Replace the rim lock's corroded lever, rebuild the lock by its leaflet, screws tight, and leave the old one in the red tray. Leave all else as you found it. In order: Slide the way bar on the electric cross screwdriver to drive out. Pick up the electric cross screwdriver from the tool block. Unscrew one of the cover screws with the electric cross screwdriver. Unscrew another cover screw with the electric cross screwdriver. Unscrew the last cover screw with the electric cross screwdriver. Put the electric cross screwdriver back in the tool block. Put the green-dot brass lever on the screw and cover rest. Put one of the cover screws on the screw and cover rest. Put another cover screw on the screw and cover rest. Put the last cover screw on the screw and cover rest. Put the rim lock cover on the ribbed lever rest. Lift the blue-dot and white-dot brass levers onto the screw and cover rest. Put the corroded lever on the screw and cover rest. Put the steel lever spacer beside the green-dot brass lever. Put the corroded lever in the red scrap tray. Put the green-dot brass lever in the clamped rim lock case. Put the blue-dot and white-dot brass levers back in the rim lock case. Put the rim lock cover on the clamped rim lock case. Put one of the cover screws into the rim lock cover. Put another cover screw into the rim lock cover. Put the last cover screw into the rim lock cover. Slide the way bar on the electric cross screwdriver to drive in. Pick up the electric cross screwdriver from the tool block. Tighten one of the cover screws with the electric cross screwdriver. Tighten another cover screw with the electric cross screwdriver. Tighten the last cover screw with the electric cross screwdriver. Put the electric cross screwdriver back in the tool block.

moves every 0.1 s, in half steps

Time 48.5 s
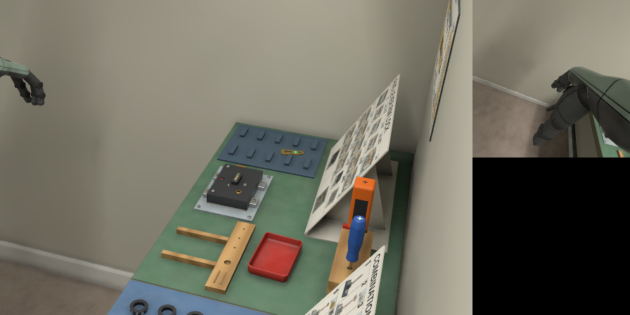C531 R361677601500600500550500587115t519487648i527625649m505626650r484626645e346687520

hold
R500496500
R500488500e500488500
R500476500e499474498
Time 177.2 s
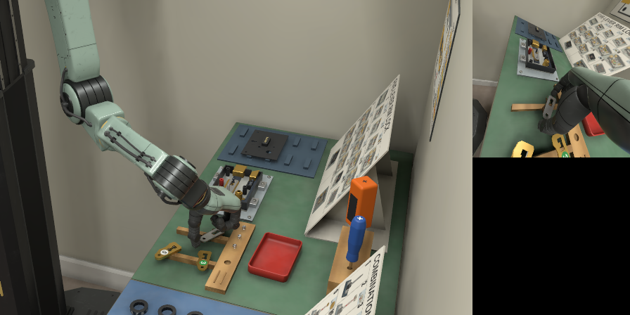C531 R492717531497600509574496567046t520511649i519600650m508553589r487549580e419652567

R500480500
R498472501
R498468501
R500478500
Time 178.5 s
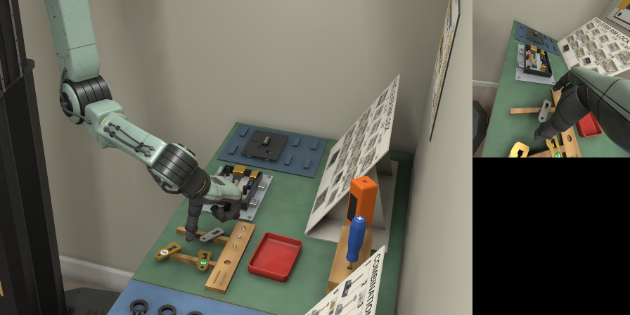C531 R491710531497600509574496567076t519492649i520621650m508553589r487549580e418652567

hold
hold
hold
R500500500500510500500t500503501i500496501
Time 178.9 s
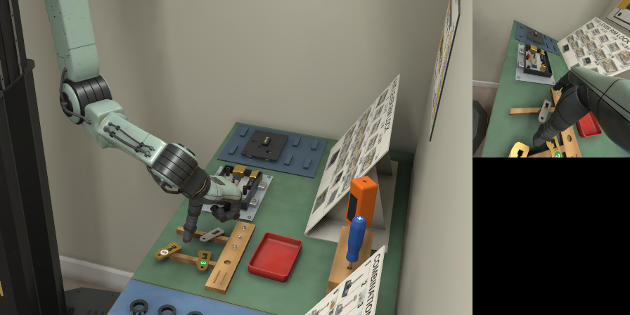C531 R491710531497600509574496567081t519487647i519622649m508553589r487549580e418652567

R500500500498520501500t500507501i500493500
R500500500497526499500t500509501i500492500
R499500498497532499500t500510500i500493499
R497500499498536501500t500510500i500492500
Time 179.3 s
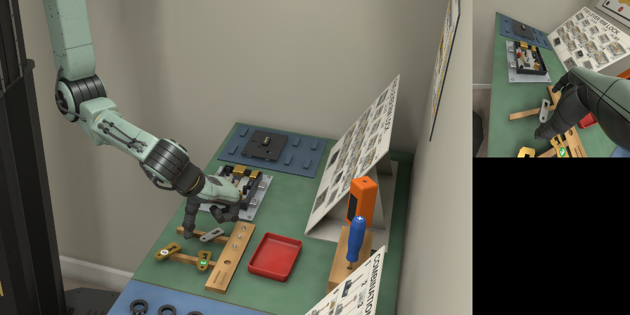C531 R492710531498600508584497554067t520496649i520612650m508553589r487549580e414653572

R499500498497534499500t500510500i500491500
R500500500497534499500t500510500i500490495
R500500500497536499500t500509496i500490489
R500502500496534500500t501510489i502491484
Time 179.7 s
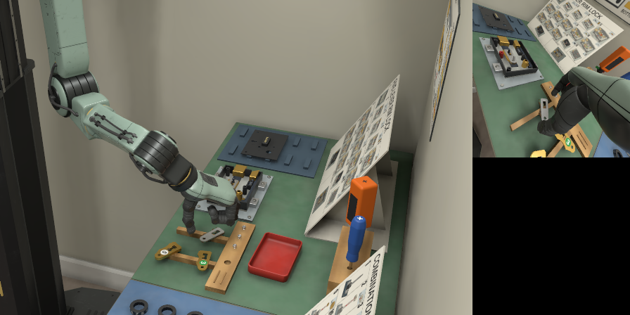C531 R491710531500600507597498526045t520511648i520596644m508553589r487549580e408654579

R500502500496534500500t501510484i502492486
R499500498497536499500t501507487i502492492
R497500499498534501500t501507491i501491497
R500500500498534501500t501508495i501494499
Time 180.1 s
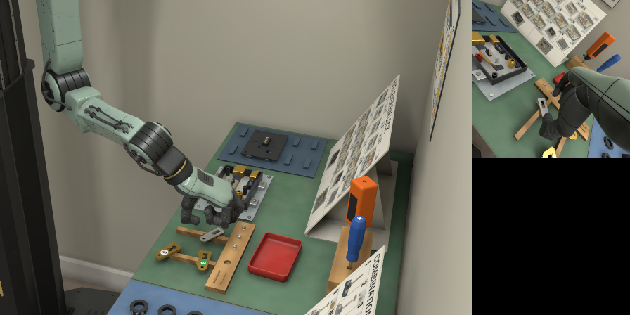C531 R491710530501600505600499500027t521522631i522585631m508553589r487549580e402654586

R502500499497534499500t501509498i501495500
R500502500496534500500t500508499i500496500
R498502501496536500500t500502500i500498500
R498500501497536499500t500497499i500496499m500500499r500500499
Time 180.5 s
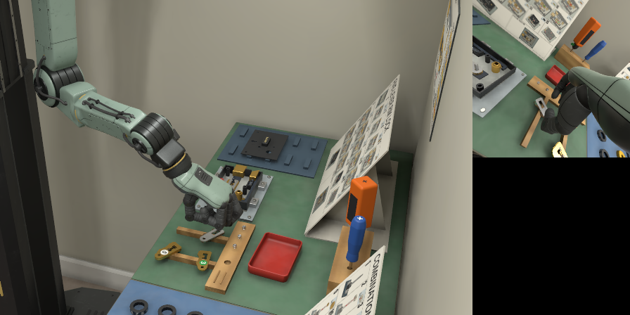C531 R491711530501600503597499476015t522532629i523580630m508553589r487549580e397653590

R500500500497534499500t500497500i500499500m500500501r500499500
R500502500498534501500t500502500m500500501
R501500497496534502500t501504500r500500501
R499500498496534500500t501500500
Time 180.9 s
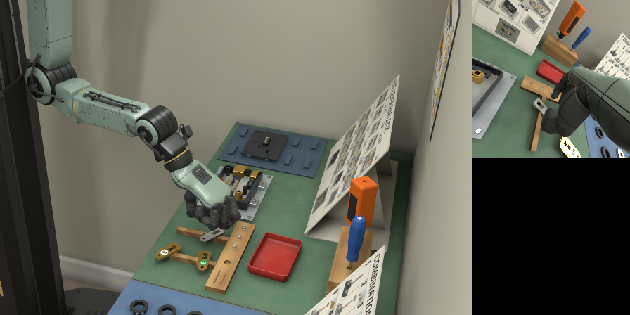C531 R491711530502600501586499448015t522532629i523579630m508552590r487548580e393653592

R500500500497534499500t500502499i500498499m500500498r500501498
R500500500497534499500t500502500i500501500m500501500r500500499
R502502499498532501500i500501500m500500501r500500501
R502516499498520501500m500500501r500500501
